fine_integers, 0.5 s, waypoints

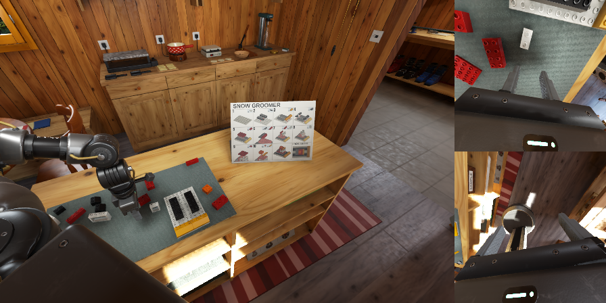R 459 -305 381, 0 0 -100, 0 -100 0, 110. L 289 500 69, 0 0 -100, -59 -80 1, 41. Base. Head 28 42. Camera 124 40 690, 66 35 -67, 47 -88 0
45935,-30495,38123,-31413,1,13,11000,28920,50043,6915,29792,-9816,-43,4056,0,0,0,4882,7321

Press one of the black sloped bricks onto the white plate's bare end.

45958,-30540,38084,-31416,-2,13,11000,24134,68160,6776,29501,-10746,-15,4056,-6,0,4,4856,7323
